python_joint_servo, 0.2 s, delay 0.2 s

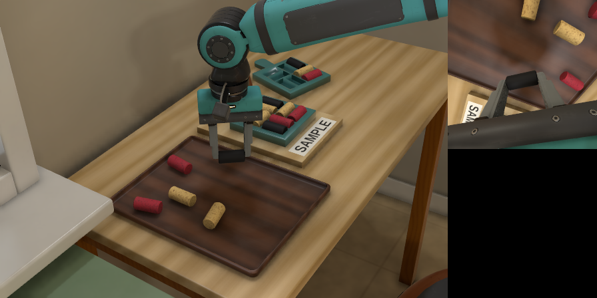R joints -1 -3 111 0 71 71, 613 10 79, 0 1 -100, 94 34 0, 48. Camera 350 905 729, 24 -79 -57, -96 -27 -4
arm.servo_j([-0.015, -0.050, 1.944, 0.007, 1.244, 1.239])
arm.gripper.move(0.048)

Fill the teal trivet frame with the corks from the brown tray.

arm.servo_j([0.222, -0.051, 1.912, 0.002, 1.281, 1.316])
arm.gripper.move(0.043)
